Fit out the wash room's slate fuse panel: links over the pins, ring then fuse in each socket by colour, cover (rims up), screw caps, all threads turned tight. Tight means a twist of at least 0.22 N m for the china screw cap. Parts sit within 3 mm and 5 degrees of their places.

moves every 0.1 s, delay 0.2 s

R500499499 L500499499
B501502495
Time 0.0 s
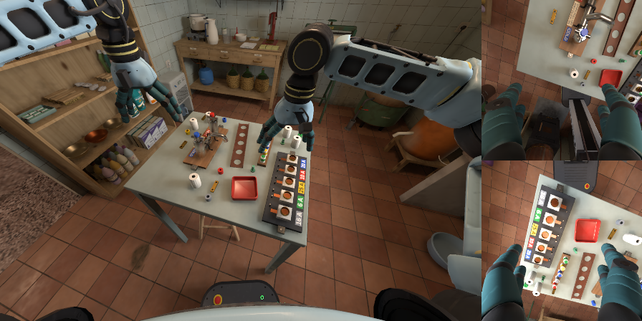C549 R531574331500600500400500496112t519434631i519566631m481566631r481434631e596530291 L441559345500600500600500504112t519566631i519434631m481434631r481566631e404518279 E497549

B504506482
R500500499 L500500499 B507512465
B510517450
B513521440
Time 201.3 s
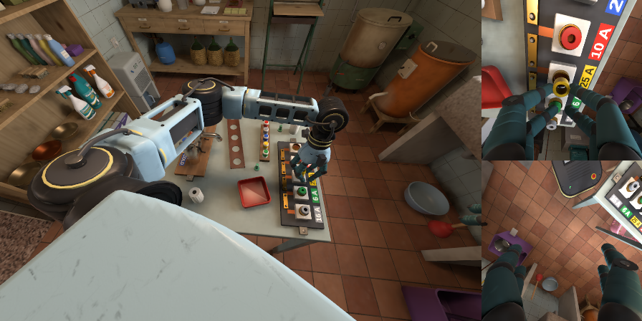C557 R614571254500600500446500584112t519434631i519566631m481566631r481434631e616539181 L555617313502598480600500509019t519517631i519481631m481486630r481513630e477561333 E535557

Lt500496499i500506498m500503499r500497499
Lt500494498i500509497m500506498r500494498
Li500510497m500506498
hold
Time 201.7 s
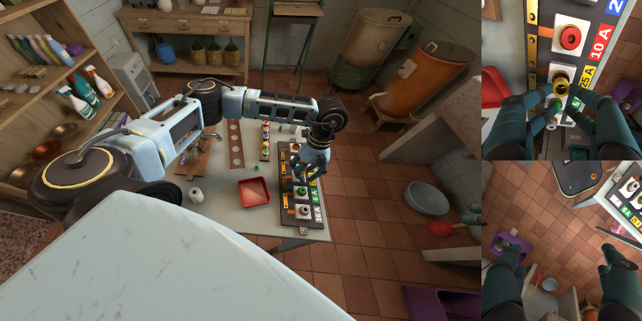C557 R614571254500600500446500584112t519434631i519566631m481566631r481434631e616539181 L554617313502598480600500509018t519516631i519482631m481489629r481510629e477561333 E535557

Lt500496499i500508498m500501500r500499500
Li500506499m500498501r500502501
Lt500497500i500505499m500496502r500504502
Lt500498499i500504499
Lt500498499i500503499m500496501r500504501
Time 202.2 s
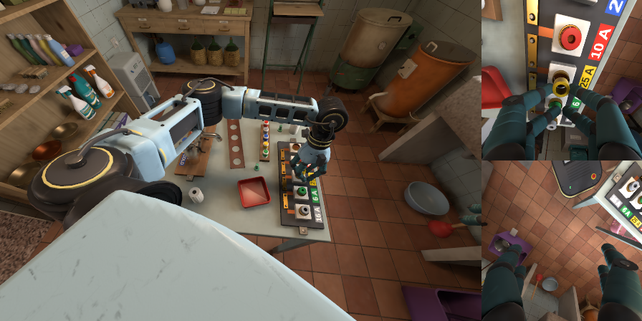C557 R614571254500600500446500584112t519434631i519566631m481566631r481434631e616539181 L554617313502598480600500509018t519516631i519482631m481490629r481509629e477561333 E535557

L498500500
Lt500499500
Lt500498500i500504499
L498499500t500496499i500506498m500502499r500498499
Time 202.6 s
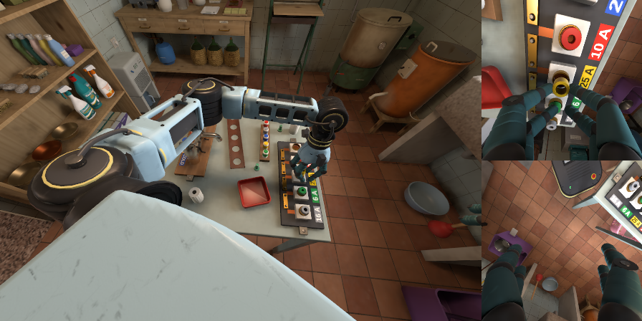C557 R614571254500600500446500584112t519434631i519566631m481566631r481434631e616539181 L554617313502598480600500509019t519516631i519481631m481486630r481513630e477561333 E535557

hold
Lr500498500
Lt500497499i500504499m500500501r500500501
Lt500498499m500499501r500501501
hold
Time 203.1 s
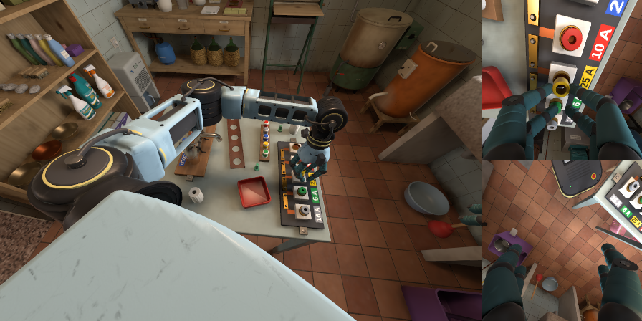C557 R614571254500600500446500584112t519434631i519566631m481566631r481434631e616539181 L554617313502598480600500509018t519516631i519482631m481488629r481512630e477561333 E535557

Li500503499m500498500r500502500
hold
Lt500498500m500499500r500501500
L499501500t500496499i500506498m500503499r500497499
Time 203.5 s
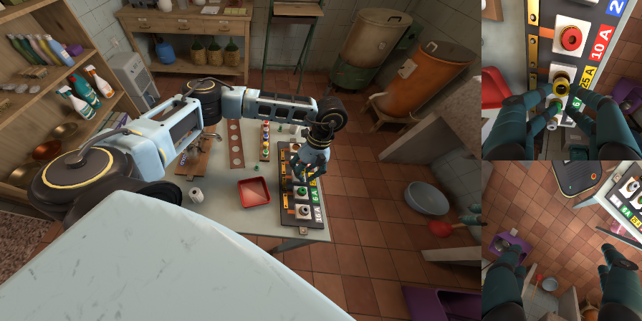C557 R614571254500600500446500584112t519434631i519566631m481566631r481434631e616539181 L554617313502598480600500509019t519516631i519481631m481486630r481514630e477561333 E535557

L498504500t500494498i500509497m500506498r500494498
L498505500i500508498m500505499r500495499
L498505500t500496499i500506499m500501500r500499500
L499503501t500497500i500505499m500498501r500502501
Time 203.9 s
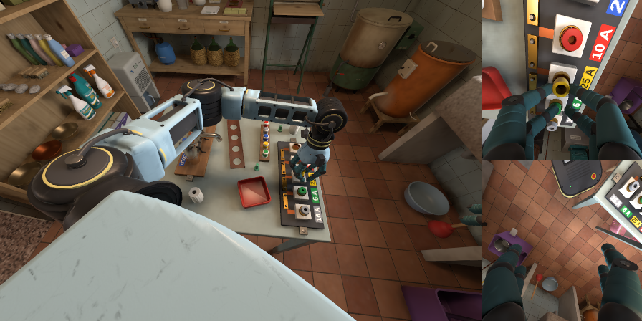C557 R614571254500600500446500584112t519434631i519566631m481566631r481434631e616539181 L554618313502598480600500509018t519516631i519482631m481490629r481510629e477562333 E535557

L499502501t500498500i500504499m500497501r500503501
L499502501m500497501r500503501
L498504500t500498499i500503499m500497501r500503501
L499505498505500500500
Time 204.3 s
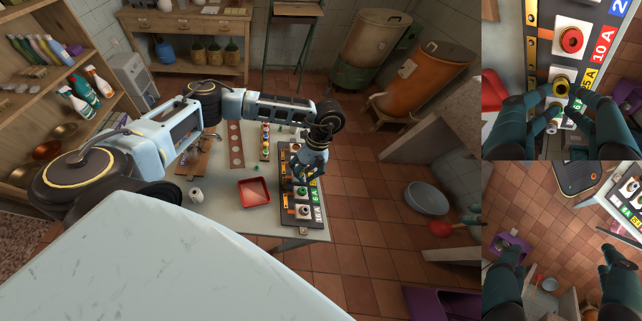C557 R614571254500600500446500584112t519434631i519566631m481566631r481434631e616539182 L554619313502598480600500509019t519516632i519481631m481488630r481512630e477562333 E535557

L499506496511500501500t500498499
L499506495515500501500i500501500
L499505495516500501500m500499500r500501500
L498503496511500501500i500502500
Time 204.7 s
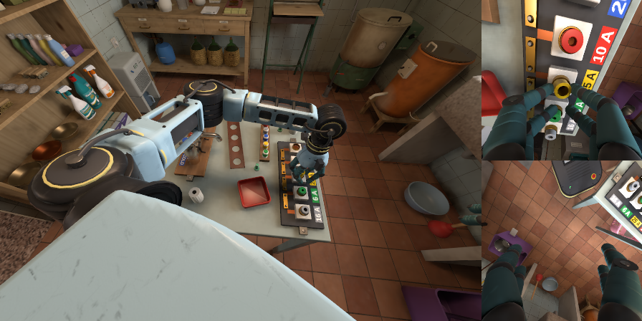C557 R614571254500600500446500584112t519434631i519566631m481566631r481434631e616539182 L554621313501600493600500509020t519518632i519482631m481486631r481514631e479561332 E535557

L498502498t500496499m500501499r500500499
L498501499502500500500t500495499i500504499m500502499r500498499
Lt500494498i500506498m500503499r500497499
Lt500493498i500507498m500504499r500496499
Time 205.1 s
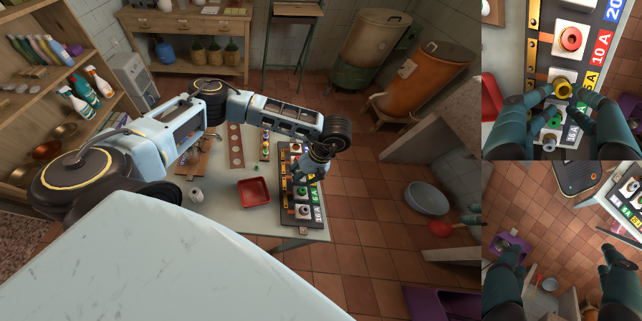C557 R614571255500600500446500584112t519434631i519566631m481566631r481434631e616539182 L554622312500600500600500509020t519518632i519482631m481486630r481514630e480560332 E535557

Lt500494498i500506498
L498498500m500501500
L498496500t500495499i500504499m500499500r500501500
L498491500t500496499m500498501r500502501
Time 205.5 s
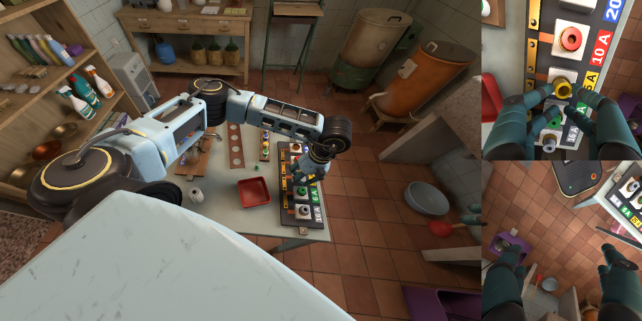C557 R614571254500600500446500584112t519434631i519566631m481566631r481434631e616539182 L554622312500600501600500508019t519517631i519482631m481489629r481510629e481560332 E535557

L499488499i500503499m500497501r500503501
L499487499t500497499
L499490499t500498500m500498501r500502501
Li500503500r500502501
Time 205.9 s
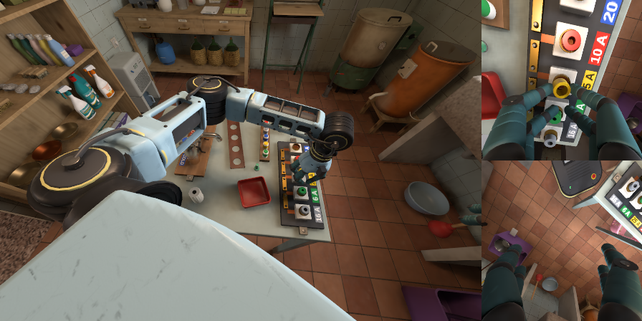C557 R614571254500600500446500584112t519434631i519566631m481566631r481434631e616539182 L554618312500600500600500509019t519516631i519481631m481487630r481512630e480559332 E535557

Lm500498500
Lt500498499
Li500503499r500501500
hold
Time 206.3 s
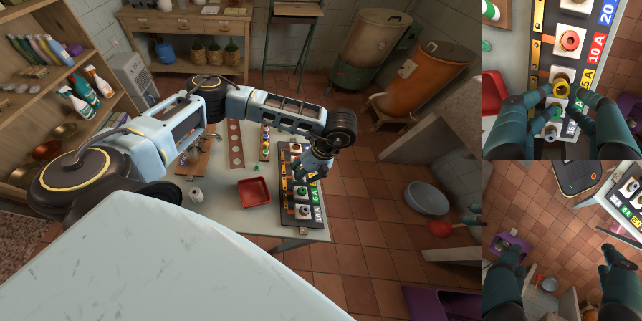C557 R614571254500600500446500584112t519434631i519566631m481566631r481434631e616539182 L554617312500600500600500509020t519516632i519480632m481485630r481514631e480558332 E535557

L498499500
L496497504500503500500
L493494510500506500500i500504499m500501500
L487489520500512500500i500505499r500499500
L480484529500518500500m500502500
